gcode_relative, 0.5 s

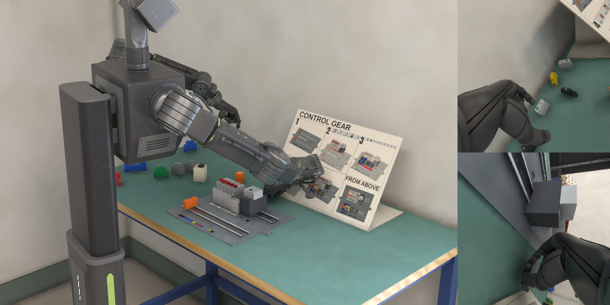R 520 21 20, 25 65 -72, -93 36 0, 10, tips 13 23 104, 13 56 105, 6 36 59, -8 34 52, -17 33 48. L 553 354 148, 0 0 -100, -98 20 0, 34, tips 13 -7 104, 13 -71 106, 5 -36 62, -9 -34 55, -18 -33 50. Base. Camera -688 -1730 973, 48 80 -35, 86 -51 -1

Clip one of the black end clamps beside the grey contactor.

T1 G91 G1 X-8.5 Y-47.8 Z77.1 A-16.3 B6.8 C-24.4 S0.0
T1 M100 (thumb) 0.2 6.3 -1.9
T1 M100 (index) 1.3 -5.3 -1.8
T1 M100 (middle) 0.1 0.1 -2.4
T1 M100 (ring) 0.1 -0.1 -2.4
T1 M100 (little) -0.7 1.1 -2.8
T2 G91 G1 X-0.3 Y-0.3 Z0.2 A0.0 B0.0 C0.0 S34.0
